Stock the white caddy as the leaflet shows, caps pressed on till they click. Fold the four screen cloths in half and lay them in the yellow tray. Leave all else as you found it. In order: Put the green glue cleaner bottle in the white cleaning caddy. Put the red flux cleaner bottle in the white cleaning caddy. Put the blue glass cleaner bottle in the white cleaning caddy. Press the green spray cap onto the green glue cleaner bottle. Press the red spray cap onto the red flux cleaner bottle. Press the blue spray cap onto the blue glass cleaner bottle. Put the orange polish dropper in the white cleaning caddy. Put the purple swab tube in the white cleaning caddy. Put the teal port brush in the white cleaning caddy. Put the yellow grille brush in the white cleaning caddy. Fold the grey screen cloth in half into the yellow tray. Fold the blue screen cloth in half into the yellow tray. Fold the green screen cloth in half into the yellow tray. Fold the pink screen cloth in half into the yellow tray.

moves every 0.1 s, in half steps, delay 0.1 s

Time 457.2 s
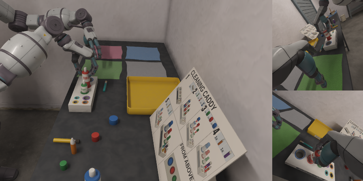C533 R443627477501600500600499503027t522534653i531581655m506581654e357613385 L440632544514596478450526582119t521514652i530370654m506370654e313602594

R500512500
R500512500
R500512500
R502510499
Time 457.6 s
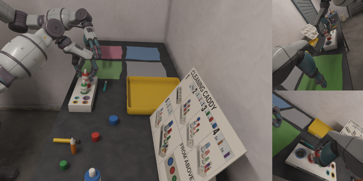C533 R443630477501600500600499503027t522534653i531581655m506581654e356614385 L440632544514596478450526582119t521514652i530370654m506370654e313602594

R502510499
R500510500
R500512500
R500512500
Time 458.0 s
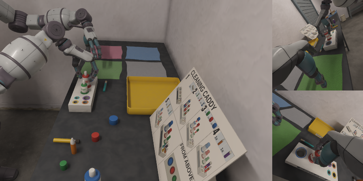C533 R443633477501600500600499503027t522534653i531581655m506581654e355615385 L440632544514596478450526582119t521514652i530370654m506370654e313602594

R500510500
R502510499
R502514499e501498496
R500500500
